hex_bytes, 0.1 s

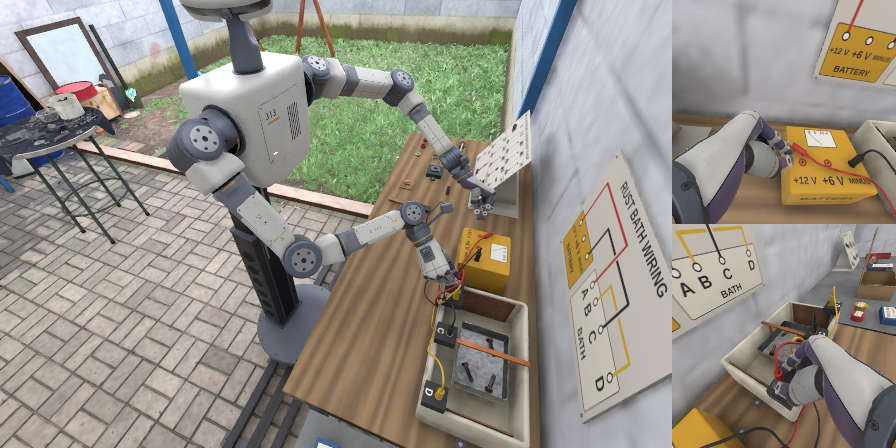R 298 728 518, 68 73 -9, -14 1 -99, 1, tips 15 36 124, 16 58 125, 7 45 63, -10 43 57, -22 42 51. L 454 739 778, -10 70 -70, -99 0 13, 0, tips 15 -39 124, 18 -50 125, 6 -44 72, -10 -40 64, -22 -40 58. Base. Camera 891, -4 69 72, 100 5 0

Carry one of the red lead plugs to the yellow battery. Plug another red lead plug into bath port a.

7E0802820800800800FFF800800800800800800800800800800800800800800800800800800800800800FFF7FF80E7F4800800800800800800800800800800800800800800800
